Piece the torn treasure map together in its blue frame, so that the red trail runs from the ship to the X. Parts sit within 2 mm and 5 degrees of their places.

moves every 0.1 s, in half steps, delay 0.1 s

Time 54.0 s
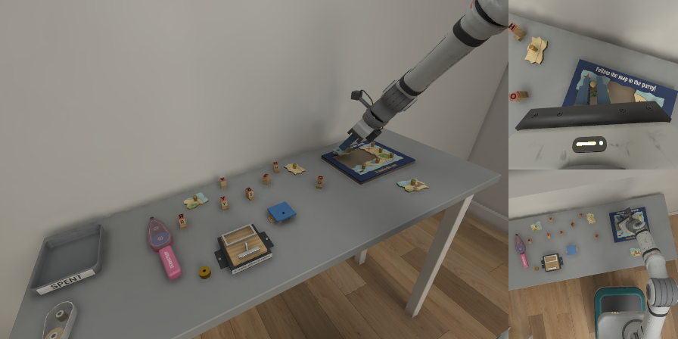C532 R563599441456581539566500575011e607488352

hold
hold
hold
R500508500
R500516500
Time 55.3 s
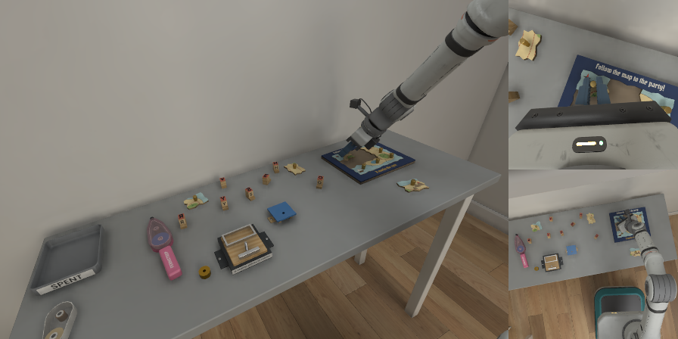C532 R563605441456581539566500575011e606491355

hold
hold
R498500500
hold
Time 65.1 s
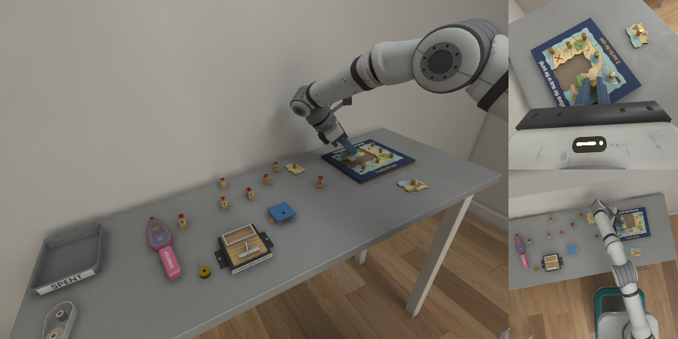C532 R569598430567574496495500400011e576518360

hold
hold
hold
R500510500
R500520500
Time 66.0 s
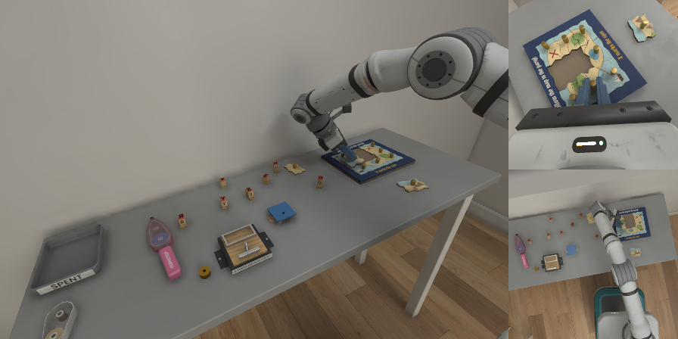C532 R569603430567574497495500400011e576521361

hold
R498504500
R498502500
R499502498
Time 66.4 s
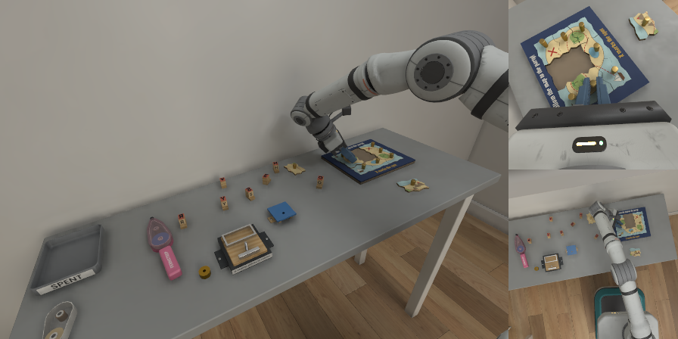C532 R569605430567574497495500400011e575522361

R499502498
hold
hold
R498500500500500500513
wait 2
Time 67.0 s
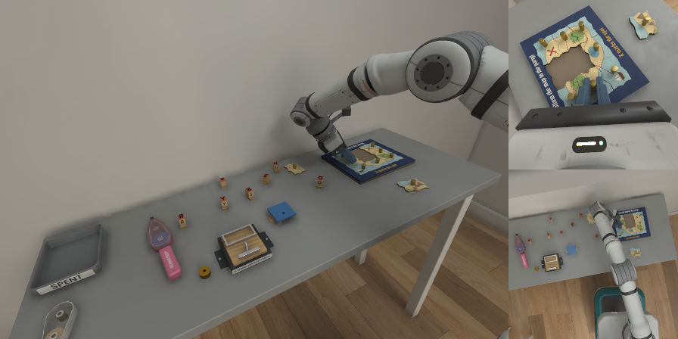C532 R569605430567574497495500400011e575522361

hold
hold
hold
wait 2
R502484500
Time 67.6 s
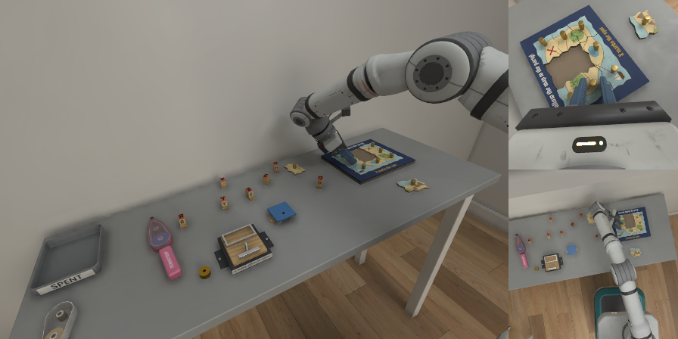C532 R569605430567574497495500400024e575522361

R502468499
R509450490500494502500
R518442480500486502500
R534446465501472504500
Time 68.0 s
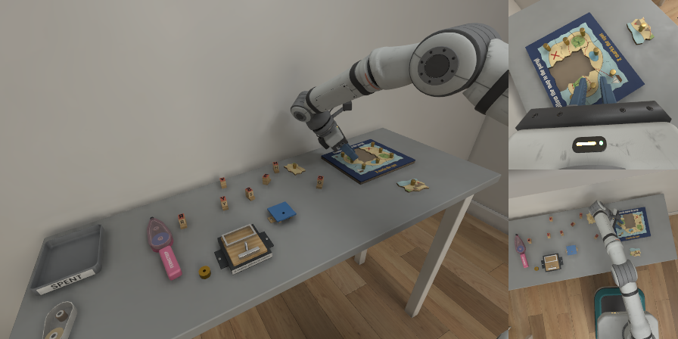C532 R569600430567575498497500400024e576517360

R548462450500458506500
R554478442499448506500
R552492441499442506500
R547500444497440505500
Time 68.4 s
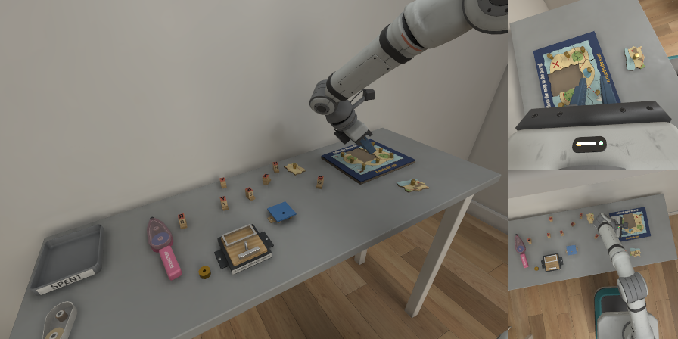C532 R578591421562577516524500403024e584493347

R545502445497438505500
R543500445497438505500
R542502442495440505500
R543506437495440505500
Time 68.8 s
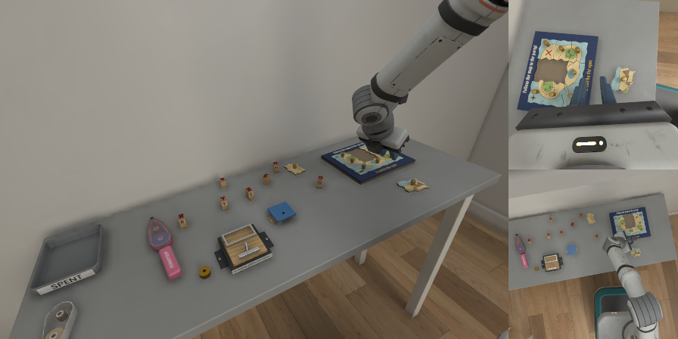C532 R586591411549579537560501420024e594476333

R542516432493444504500
R536526439493460502500
R525536457493476502500
R515536481
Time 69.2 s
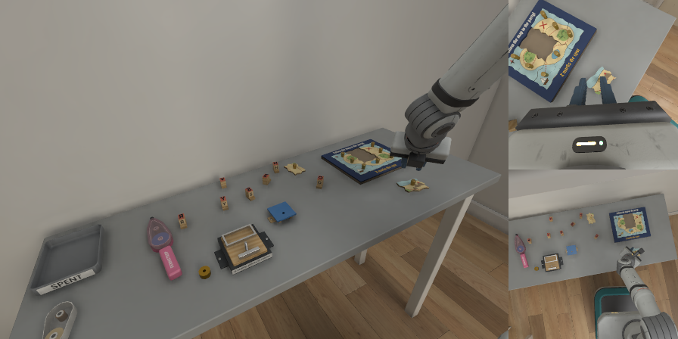C532 R596594396527582550588500453024e604468323

R509526496
R503514503500500500500
hold
hold
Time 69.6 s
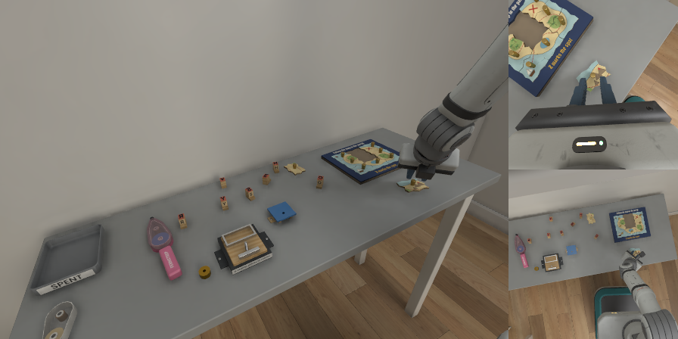C532 R598600394524583550590500457024e604469325

hold
hold
R504512509
R506524516
R508532518
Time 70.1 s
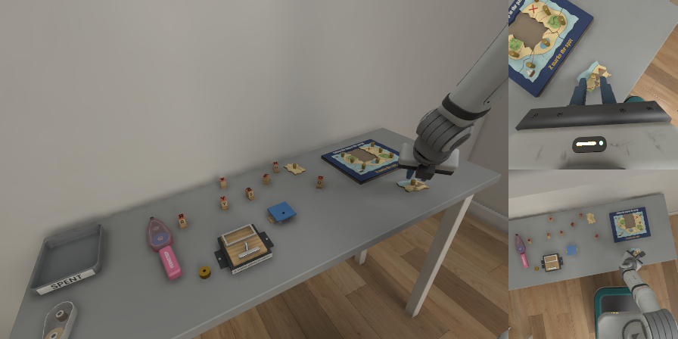C532 R598600394524583550590500457024e604470326

R506528516
R507522512
R504514509
hold
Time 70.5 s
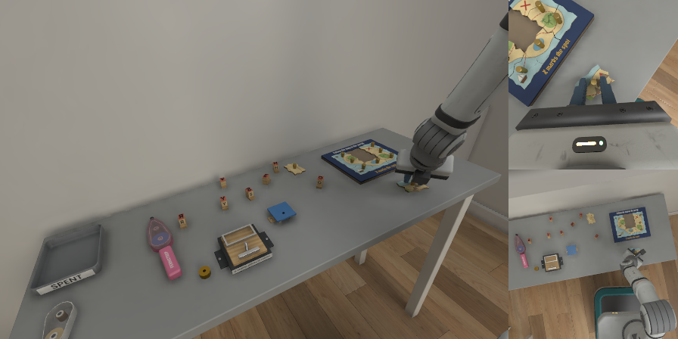C532 R600606398524583550590500457024e603473333

R500500500
hold
hold
R500500500500500500476
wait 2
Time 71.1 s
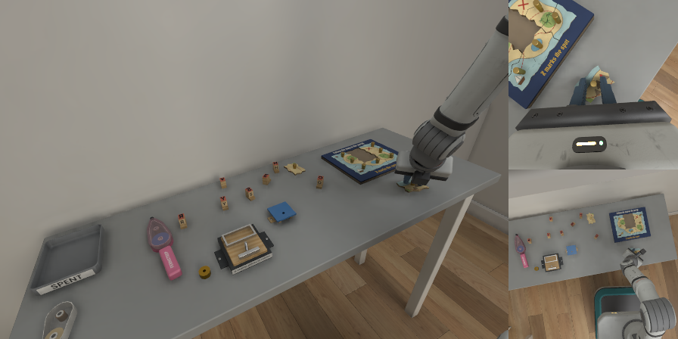C532 R600607399524583550590500457024e602474334

hold
hold
hold
hold
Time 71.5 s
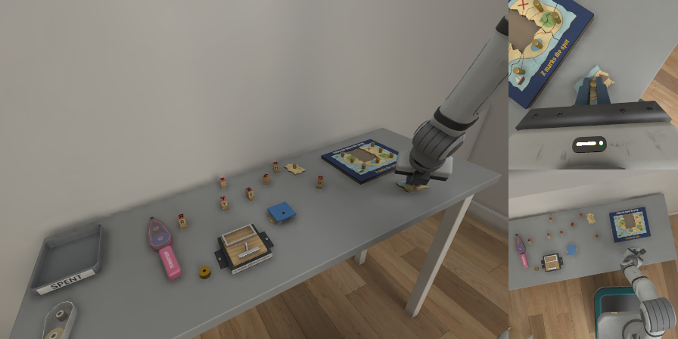C532 R600607399524583550590500457011e602474334

hold
R500484500
R500466502
R495444511
R489434526500498500500
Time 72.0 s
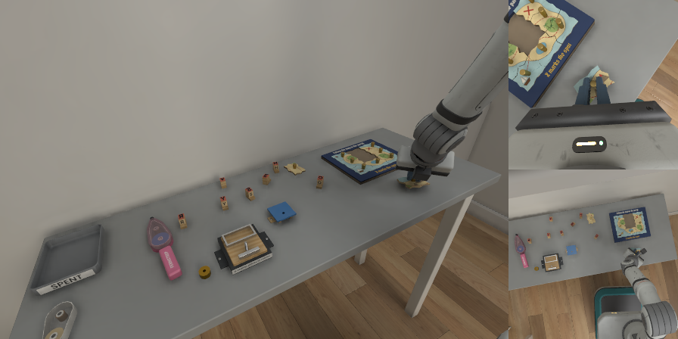C532 R600603399524583550590500457011e604472331

R478440552500494500500
R468456576500490500500
R458478592500488500500
R454492598498488500500
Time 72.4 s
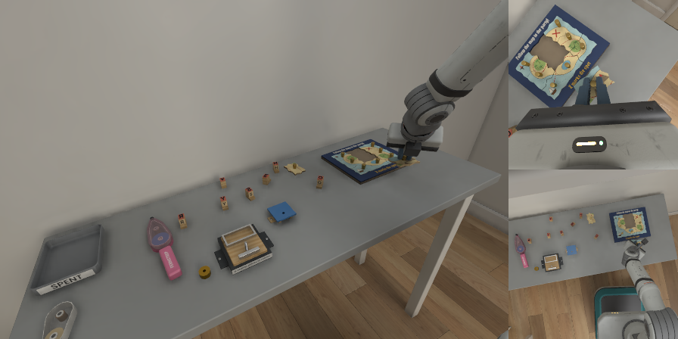C532 R595592411521583551592500461011e606470327

R453498602500486500500
R453500602500484500500
R454504600502484500500
R453510595502484500500
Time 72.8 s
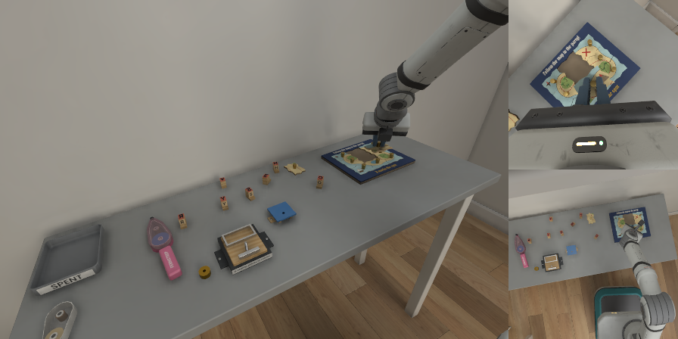C532 R586591429517584552595499469011e602477338

R461524579502486500500
R471534557502490500500
R486534530502494500500
R495526511
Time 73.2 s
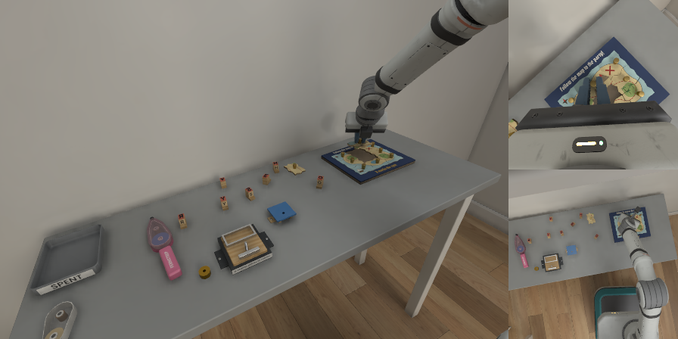C532 R578597447512583554598500478011e598487349

R500514502
hold
hold
hold
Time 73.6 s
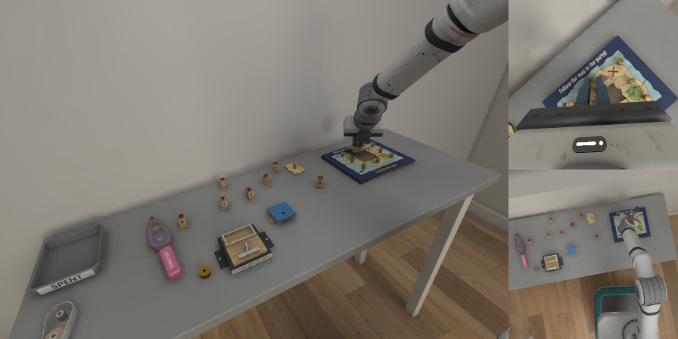C532 R577600448512583554598500479011e598490351

R500508500
R500516500
R500520500
R500516500
R500512500
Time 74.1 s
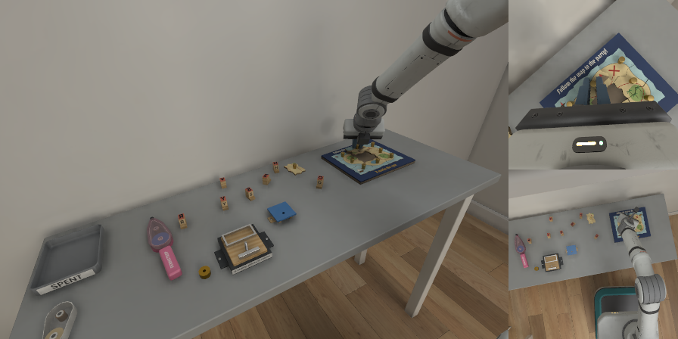C532 R577602448512583554598500479011e597491352

R500510500
R500506500
R500504500
R500502500500498500500
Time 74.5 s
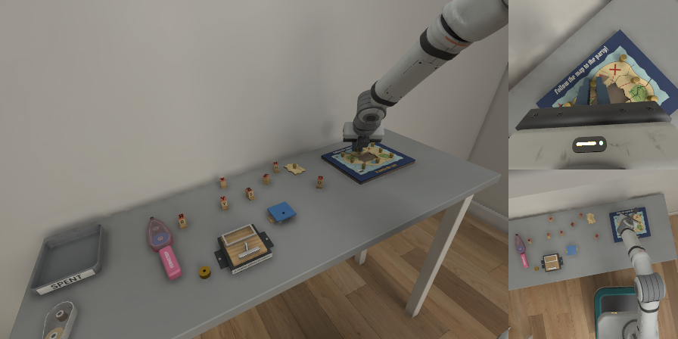C532 R577605448512583554598500479011e597492353

R500502500
hold
R500500500
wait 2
R500500500500500500513
